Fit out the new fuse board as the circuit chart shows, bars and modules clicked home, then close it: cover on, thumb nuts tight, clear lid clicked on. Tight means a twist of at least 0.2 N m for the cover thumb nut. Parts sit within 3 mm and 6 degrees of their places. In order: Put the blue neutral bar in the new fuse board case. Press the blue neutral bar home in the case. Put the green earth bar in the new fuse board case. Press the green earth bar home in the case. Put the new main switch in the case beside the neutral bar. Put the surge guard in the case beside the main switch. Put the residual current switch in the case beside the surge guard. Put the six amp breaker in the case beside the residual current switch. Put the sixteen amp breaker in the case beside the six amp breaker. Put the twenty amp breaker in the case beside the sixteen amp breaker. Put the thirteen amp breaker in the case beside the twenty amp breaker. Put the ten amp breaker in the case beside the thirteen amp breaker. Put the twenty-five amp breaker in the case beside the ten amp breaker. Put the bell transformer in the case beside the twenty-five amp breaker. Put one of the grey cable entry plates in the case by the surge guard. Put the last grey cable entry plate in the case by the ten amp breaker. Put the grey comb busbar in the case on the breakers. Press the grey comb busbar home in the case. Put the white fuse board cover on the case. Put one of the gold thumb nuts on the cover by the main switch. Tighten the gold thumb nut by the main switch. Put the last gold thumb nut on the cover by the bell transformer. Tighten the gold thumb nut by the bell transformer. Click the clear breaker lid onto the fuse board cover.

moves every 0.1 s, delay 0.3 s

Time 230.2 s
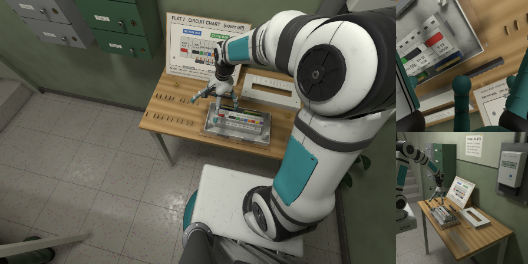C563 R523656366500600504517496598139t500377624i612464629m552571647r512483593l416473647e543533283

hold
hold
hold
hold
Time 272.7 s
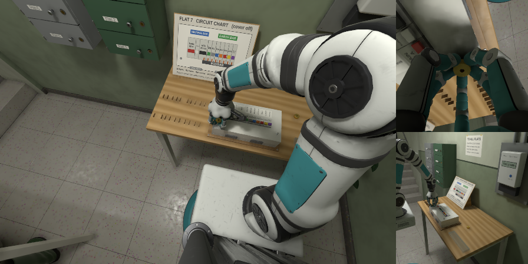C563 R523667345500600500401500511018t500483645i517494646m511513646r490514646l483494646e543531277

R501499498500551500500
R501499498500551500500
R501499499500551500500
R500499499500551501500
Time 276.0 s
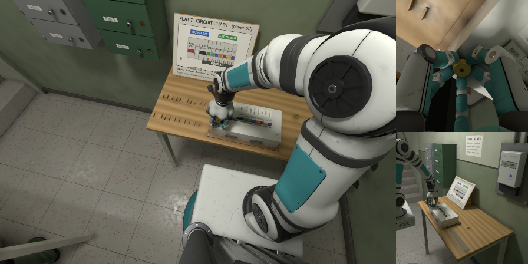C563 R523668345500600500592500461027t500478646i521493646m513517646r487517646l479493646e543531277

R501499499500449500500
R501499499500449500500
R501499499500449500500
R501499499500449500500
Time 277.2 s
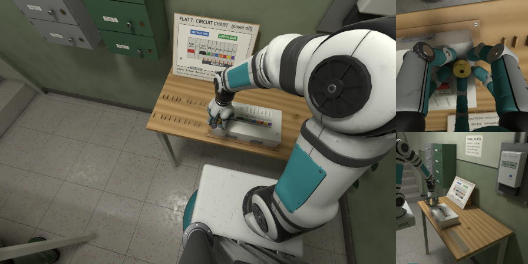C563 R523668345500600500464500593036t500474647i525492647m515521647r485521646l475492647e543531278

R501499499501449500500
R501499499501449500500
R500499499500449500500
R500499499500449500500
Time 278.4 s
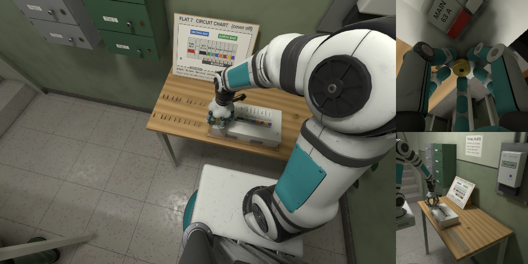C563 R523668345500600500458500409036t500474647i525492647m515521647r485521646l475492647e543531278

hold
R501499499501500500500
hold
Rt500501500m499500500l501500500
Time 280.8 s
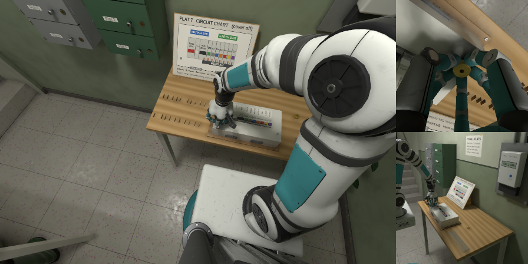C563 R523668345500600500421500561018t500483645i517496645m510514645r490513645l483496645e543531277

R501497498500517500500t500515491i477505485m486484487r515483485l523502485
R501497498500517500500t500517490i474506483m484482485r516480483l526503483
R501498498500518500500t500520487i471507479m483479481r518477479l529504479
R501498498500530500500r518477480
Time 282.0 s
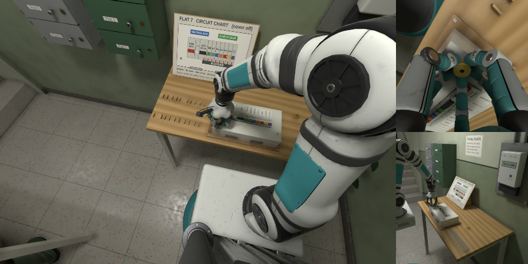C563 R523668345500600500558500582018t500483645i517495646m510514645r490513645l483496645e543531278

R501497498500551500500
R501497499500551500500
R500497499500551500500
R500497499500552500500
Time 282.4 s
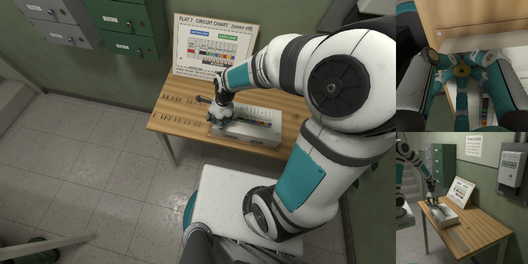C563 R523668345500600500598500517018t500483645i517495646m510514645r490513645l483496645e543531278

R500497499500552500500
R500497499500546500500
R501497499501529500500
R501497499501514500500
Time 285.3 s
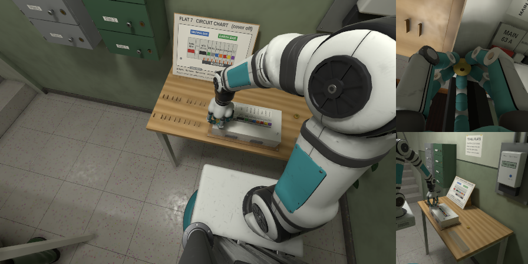C563 R523667345500600500569500427023t500480646i520495646m511516646r488515646l482494646e543531277

R501500499500449501500i503499501m504504501
R501500499500449500500m501502501
R501499499500449500500m500500501
R501499499500449500500l499500500
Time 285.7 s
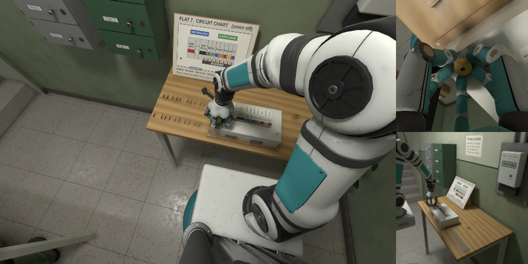C563 R523667345500600500599500490033t500475646i524492646m514520645r486519645l477492646e543531277

R501499499501449500500
R501499499500449500500
R501499499500449500500
R501499499500449500500
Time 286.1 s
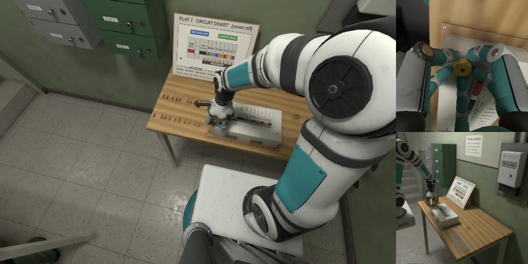C563 R523667345500600500578500562036t500474646i525492647m516521647r485521646l476492646e543531277

R501499499500449500500
R500499499500448500500
R500499499500449500500
R501499499500449500500
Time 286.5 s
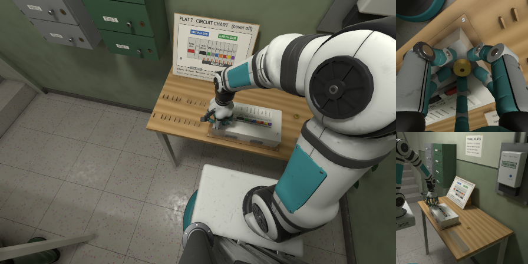C563 R523667345500600500512500599036t500474646i525492647m515521647r485521646l475492646e543531277

R501499499500449500500
R501500499500449500500
R501500499501449500500
R501499499501449500500
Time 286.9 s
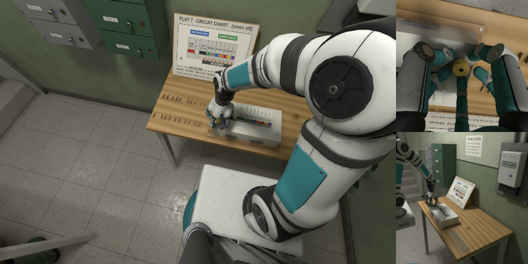C563 R523667345500600500438500579036t500474646i525492647m515521647r485521646l475492646e543531277

R501498499500449500500
R500499499500449500500
R500500499500449500500
R501499499500449500500
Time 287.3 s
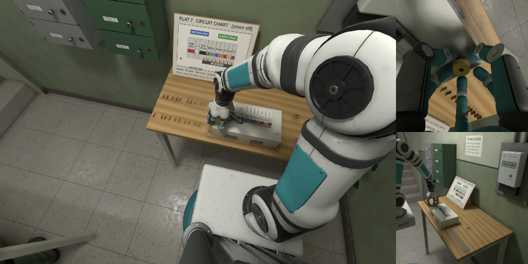C563 R523667345500600500401500513036t500474646i525492647m515521647r485521646l475492646e543531277

R501499499500449500500
R501499499501449500500
R501499499501448500500
R501499499500449500500
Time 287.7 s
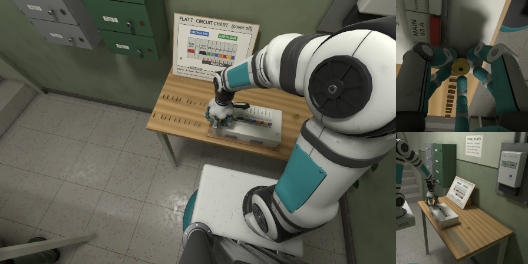C563 R523667345500600500420500440036t500474646i525492647m515521647r485521646l475492646e543531277

R501499499500465500500
R501499499500485500500
hold
hold
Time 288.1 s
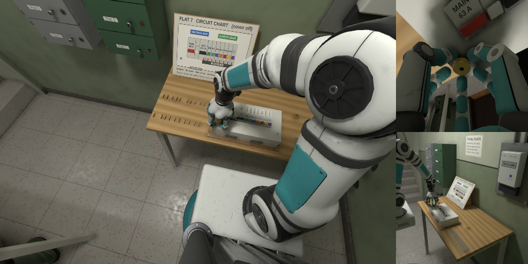C563 R523667345500600500486500401036t500474646i525492647m515521647r485521646l475492646e543531277

hold
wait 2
R501501499
hold
hold
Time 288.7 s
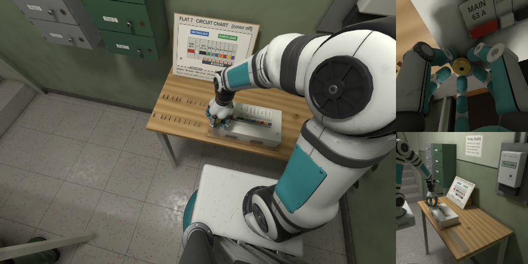C563 R523667345500600500499500400036t500474646i525492647m515521647r485521646l475492646e543531277

Rt500499500
R501499499500501500500t500503500i496501500m498497500r502498500l503501500
R501499499500502500500t500506500i493502500m496494500r504495500l507502500
R501499499501503500500t500510500i495502500m497496500r505492500l509503500
R501499499501506500500t500504501i495502500m497496500r502497501l505501500
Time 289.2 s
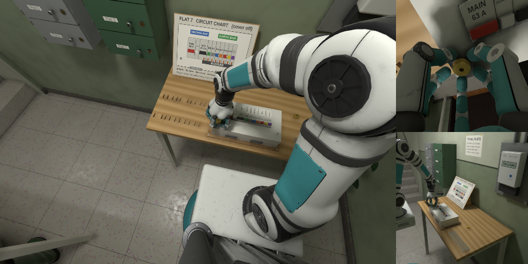C563 R523668345500600500499500400036t500474646i525492647m515521647r485521646l475492646e543531278

R501499499500517500500t500502500i495502500m497496500r503496500l505501500
R501500499499529500500t500504498i493502497m496494497r504495497l507502497
R501500499500539501500t500513492i482506489m489485489r511485489l519505489
R501500499500547500500t500521487i473509480m484478481r516478481l529508479
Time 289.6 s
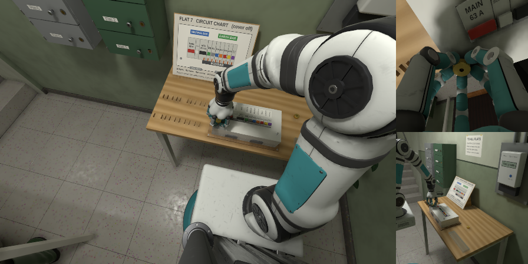C563 R523668345500600501493501400024t500481647i519494647m512517647r488516647l481494647e543531277

R501499499500551500500t500521486i472509479m483478480r516477480l530507477
R501498499500551500500r516477480l531506477
R501498499500551500500l530505479
R501498498500551500500m482479481
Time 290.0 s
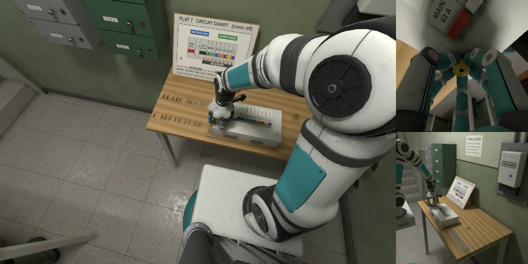C563 R523668345500600500441500419018t500482646i517495646m510513645r490514645l483496646e543531278

R501498498500552500500t500520487
R501498498500552500500
R501498498500551500500i472507480l531504478
R501498498500551500500
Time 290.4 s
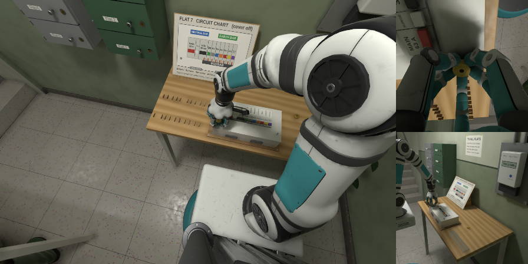C563 R523668345500600500401500484018t500483645i517495646m510513645r490514645l483497646e543531278

R501498498500551501500
R501498498500551501500
R501498498500552500500
R501498498500552500500
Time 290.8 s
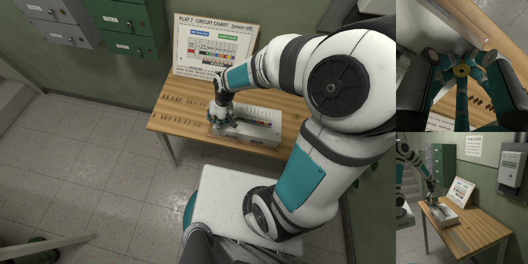C563 R523668345500600500419500558018t500483645i517495646m510513645r490514645l483496646e543531278

R501497498500551500500
R501497498500551500500i472507479m482480481r516478481l531503478
R501498498500551501500
R501497498500551501500
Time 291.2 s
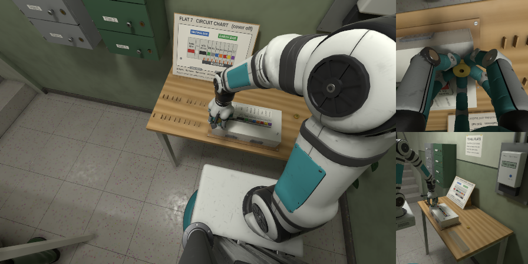C563 R523668345500600500484500599018t500483645i517495646m510513645r490513645l483496646e543531278

R501497498500551500500
R501498498500551500500
R500497498500552500500
R500497498500552501500i471506479r516478482l531503478
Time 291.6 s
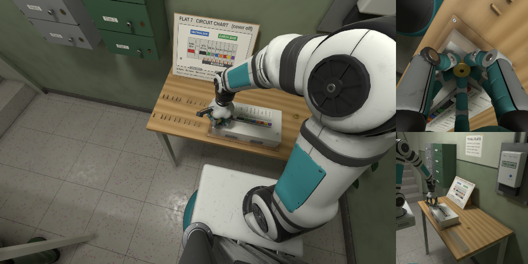C563 R523668345500600500557500582018t500483645i517496646m510513645r490513645l483496646e543531278

R500497498500551501500
R500497498500551500500
R500497498500551500500
R500497498500551500500
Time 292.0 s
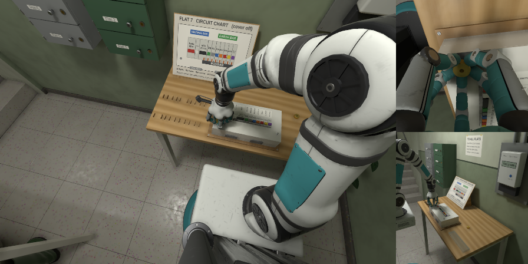C563 R523668345500600500598500517018t500483645i517496646m510513645r490513645l483496646e543531278

R500497498500551500500t500521487i471505479m481481482r516479482l532502478
R500497498500539500500
R500497499500522500500
R500497499500509500500
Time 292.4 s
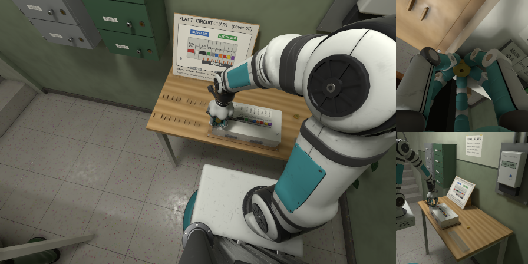C563 R523668345500600500582500443017t500482645i517495646m510513645r490513645l483496646e543531278

hold
hold
Rt500514492i480504488m487487490r511486490l522503487
R500498499501498500500t500504499i495501498m497497498r503496498l506501498
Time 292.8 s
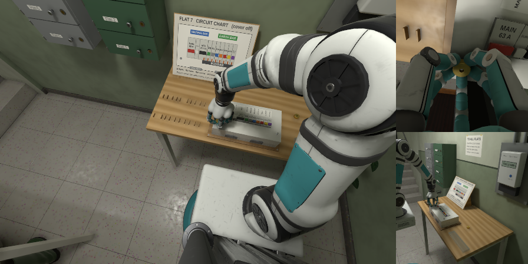C563 R523668345500600500554500416018t500482645i517495646m510513645r490513645l483495646e543531278

R500498499501495500500t500499500i501500500m500501500r500501500l500499500
R500498499500490500500l500499500
R501499499500478500500t500499499m500500499r500500499l500500499
R501499499500466500500i499499499m500500499r500500499l499500499
R501499499500457500500t500497499i502498499m502502499r498503499l497499499
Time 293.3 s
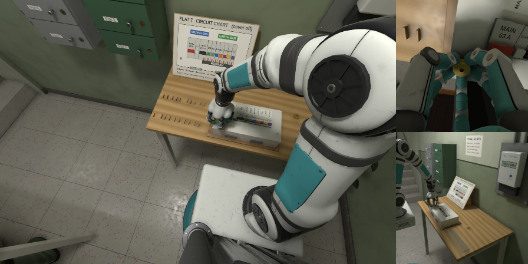C563 R523668345500600501557500418020t500481646i518495647m511514646r489514646l482495647e543531278

R500499499500451500500t500494500i505496499m504505500r497505500l493498500
R501499499500449500500t500493501i505497500m505506501r497506501l494498501
R501499499500449500500t500496501m503504501r498504501
R501499499500449500500t500499501r499502501
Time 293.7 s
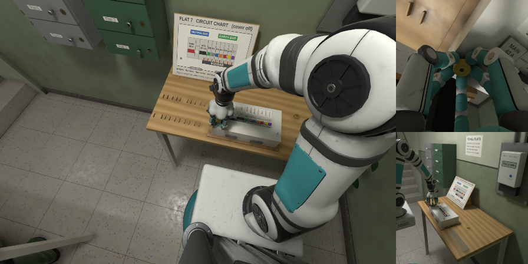C563 R523668345500600500588500453024t500479646i520495646m511516645r488516645l481494646e543531278

R501499499500449500500i501500501
R501499499500449500500
R501499499500449500500
R501499499500449500500
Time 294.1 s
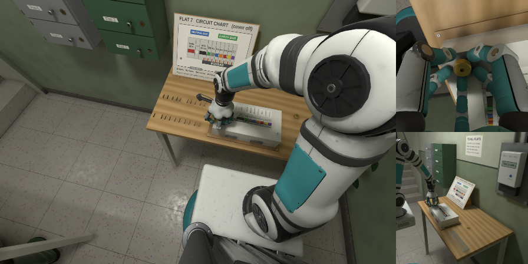C563 R523668345500600500596500528036t500473646i524492646m515521646r485521646l475493647e543531278

R501500499500449500500
R500500499500449500500
R500499499500449500500
R501499499500448500500
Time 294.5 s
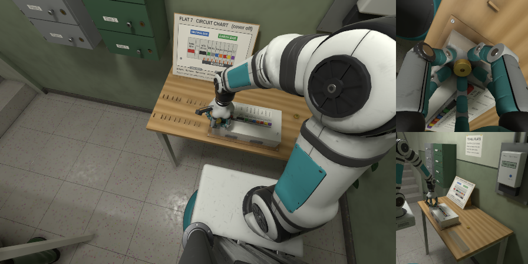C563 R523668345500600500549500587036t500474647i525492647m515521646r485521646l475492647e543531278

R501499499500448500500
R501499499500449500500
R501499499500449500500
R501499499500449500500
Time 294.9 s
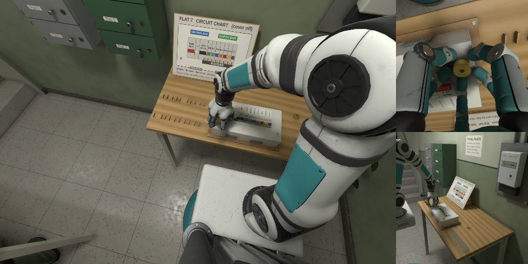C563 R523668345500600500473500596036t500474647i525492647m515521646r485521646l475492647e543531278

R501499499501449500500
R500499499501449500500
R500499499500449500500
R501499499500449500500
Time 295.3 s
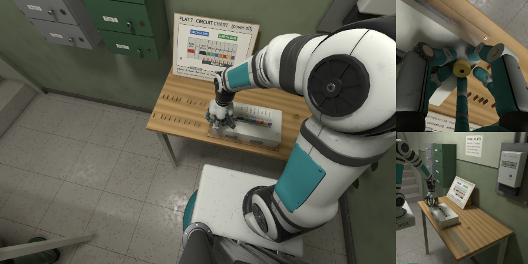C563 R523668345500600500413500549036t500474647i525492647m515521646r485521646l475492647e543531278

R501499499500449500500
R501499499501449500500
R501499499501449500500
R501499499500449500500
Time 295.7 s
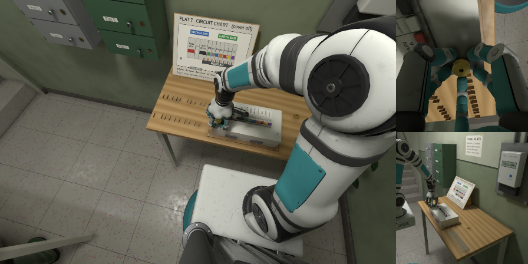C563 R523668345500600500403500474036t500474647i525492647m515521646r485521646l475492647e543531278

R501499499500449500500
R501499499501450500500
R501499499501464500500
R500499499500485500500
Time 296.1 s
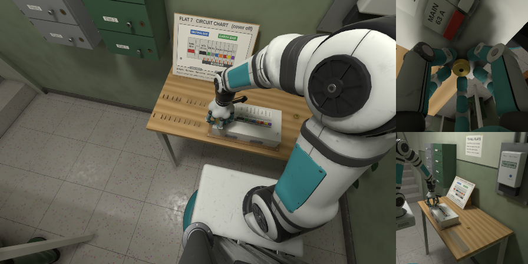C563 R523668345500600500450500414036t500474647i525492647m515521646r485521646l475492647e543531278

hold
R501500499500500500500
Rt500501500i499500500l501500500
R501499499t500505500i496501500m498498501r502497500l505501500
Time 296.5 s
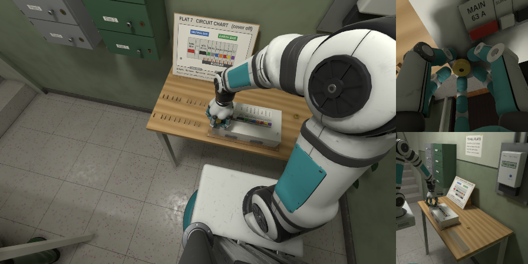C563 R523668345500600500499500400036t500474647i525492647m515521646r485521646l475492647e543531278

R501499499500501500500t500505500i495502500m496495501r504494500
R501499499500503500500t500505500i495502500m494492500r503496500l505501500
R501499499500505500500t500505500i495502500m497495500r503496500l506502500
R500499499500514500500t500505500i495502500m497496500r503496500
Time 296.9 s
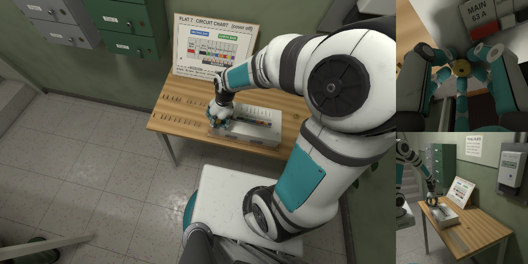C563 R523668345500600500499500400035t500475647i524492647m515521646r485521647l476493647e543531278

R500499499500525500500t500505497i493502496m496494496r505494496l508503496
R501499499500536500500t500510494i485505491m489486490r509488491l516504490
R501499499500545500500t500513491i481506487m486483486r511485488l520505487
R501498499500550500500t500514491i480507487m486483486r511484488l521505486
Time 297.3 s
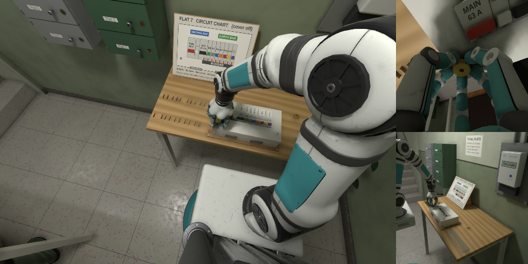C563 R523668345500600500488500401022t500481647i519494647m511515647r489516647l481494648e543531278

R501498499500552500500t500517489i476507484m483480482r514481485l525505483
R501498499500552500500t500520487i472508480m481476478r517478481l529506479
R501497499500551500500
R501497499500551500500l529506479
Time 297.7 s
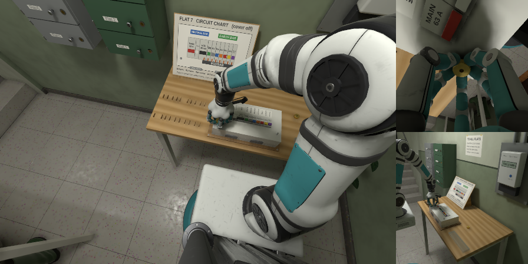C563 R523668345500600500431500428018t500482645i517495646m510513646r490513645l483496646e543531278

R501497498500551500500
R501497498500551500500
R502497498500551500500
R502497498500552500500
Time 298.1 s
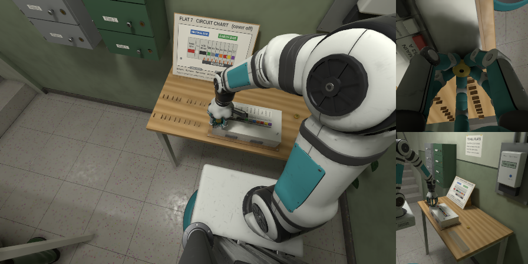C563 R523668345500600500400500498017t500482645i517495645m510513646r490513645l483496646e543531278

R501497498500552500500m480477478r518479481l530505479
R501497498500551500500
R501497498500551500500
R501497498500551500500
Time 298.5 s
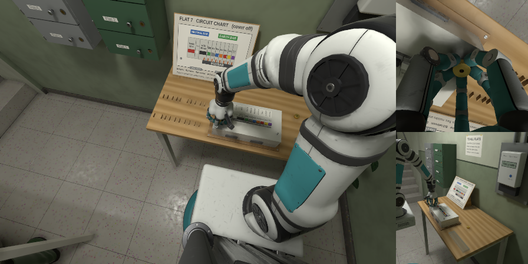C563 R523668345500600500428500569018t500482645i517496645m510513646r490513645l483496646e543531278

R501497498500551501500
R501497498500551501500
R501497498500552500500
R501497498500552500500
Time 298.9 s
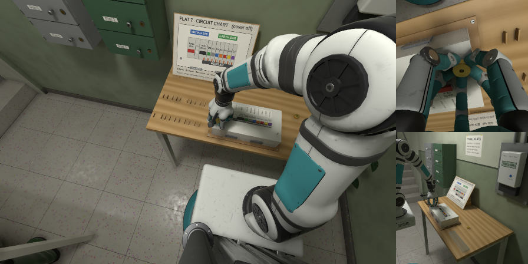C563 R523668345500600500497500600018t500482645i517496645m510513646r490513645l483496646e543531278

R501497498500551500500i472506480r519480481l530504479
R500497498500551501500
R500497498500551501500
R500497498500551500500
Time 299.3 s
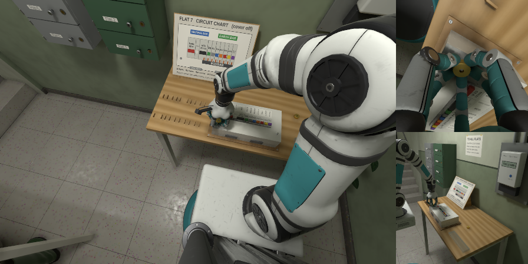C563 R523669345500600500568500573017t500482645i517496645m510513646r490513645l483495646e543531278

R500497498500551500500
R500497498500552500500
R500497498500552501500
R500497499500551501500
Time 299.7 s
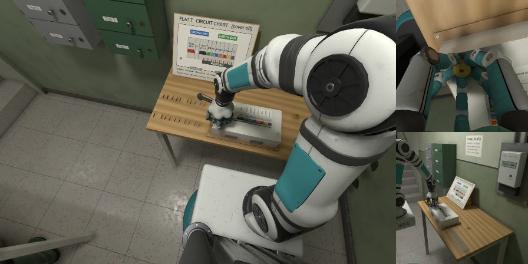C563 R523669345500600500600500504017t500482645i517495645m510513646r490513645l483495646e543531278

R500497499500543500500
R500497499500527500500m479478478r518481482l530503479
R500497499500513500500
hold
